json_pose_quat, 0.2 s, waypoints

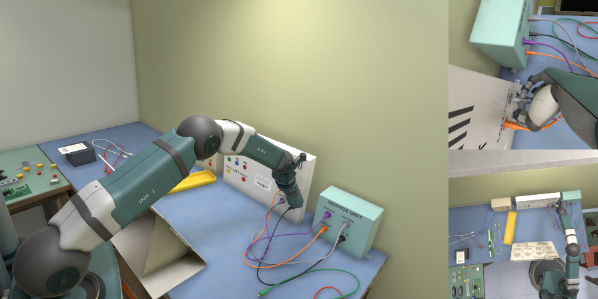R 772 247 121, 41 69 -60, 15 -70 -70, 0, tips 18 35 106, 22 55 108, 6 45 63. Base. Camera 157 -439 720, 39 81 -43, 91 -41 5
{"arm": {"position": [0.772, 0.247, 0.121], "rotation": [0.389, -0.893, 0.013, -0.224], "gripper": 0.000, "thumb": [0.018, 0.035, 0.106], "index": [0.022, 0.055, 0.108], "middle": [0.006, 0.045, 0.063]}, "base": [0.000, 0.000, 0.000]}

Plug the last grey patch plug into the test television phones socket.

{"arm": {"position": [0.773, 0.248, 0.121], "rotation": [0.389, -0.893, 0.014, -0.225], "thumb": [0.020, 0.048, 0.099], "index": [0.021, 0.043, 0.101]}}
